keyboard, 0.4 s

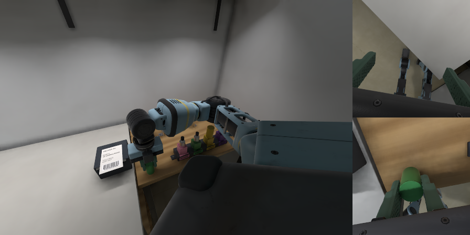R -106 419 277, 0 100 0, 92 0 39, 32. L -330 188 -35, 0 100 0, 54 0 84, 110. Head -57 34. Camera 460, 0 57 82, 100 0 0

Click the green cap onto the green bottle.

R> d1 r10 w5 x10
